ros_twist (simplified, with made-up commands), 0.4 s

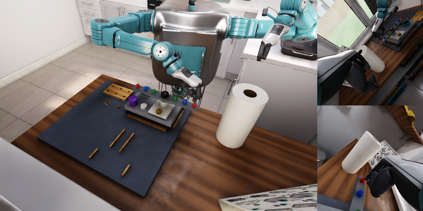R 497 43 168, 12 21 -97, 50 83 24, 0, tips 21 44 80, 17 49 125, 6 44 74. L 330 299 280, -1 0 -100, -87 50 0, 12, tips 17 -27 106, 18 -66 108, 7 -43 74. Base. Camera 1066 -28 650, -72 -9 -68, -14 99 2

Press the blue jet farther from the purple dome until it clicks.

right_twist: {linear: {x: -0.017, y: -0.067, z: 0.003}, angular: {x: 0.00, y: 0.00, z: 0.00}}
right_gripper: {position: 0.000}
right_thumb: {thumb_x: 0.000, thumb_y: 0.000, thumb_z: 0.000}
right_index: {index_x: 0.000, index_y: 0.000, index_z: 0.000}
right_middle: {middle_x: 0.000, middle_y: 0.000, middle_z: 0.000}
left_twist: {linear: {x: 0.000, y: 0.000, z: 0.000}, angular: {x: 0.00, y: 0.00, z: 0.00}}
left_gripper: {position: 0.013}
left_thumb: {thumb_x: 0.000, thumb_y: 0.000, thumb_z: 0.000}
left_index: {index_x: 0.000, index_y: 0.000, index_z: 0.000}
left_middle: {middle_x: 0.000, middle_y: 0.000, middle_z: 0.000}
cmd_vel: {linear: {x: 0.000, y: 0.000}, angular: {z: 0.000}}
